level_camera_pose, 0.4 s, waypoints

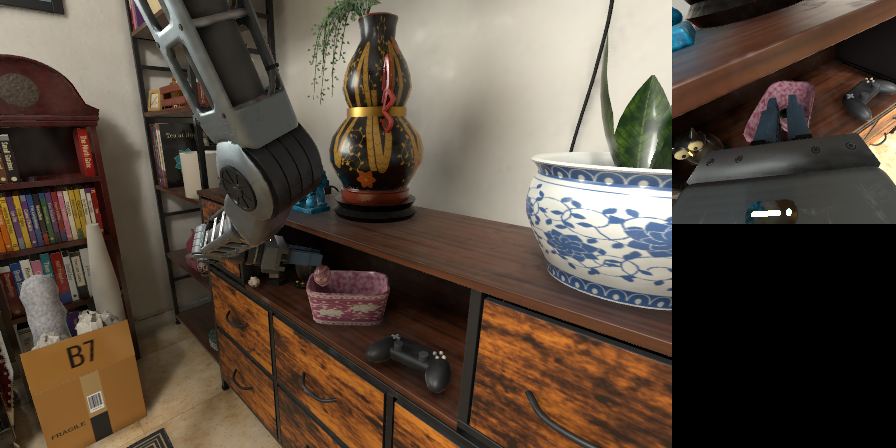R -51 286 730, 93 26 27, 28 1 -96, 15. Camera 450, 0 27 96, 100 1 0
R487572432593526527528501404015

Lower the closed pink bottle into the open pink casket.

R494581438597516520519503402000
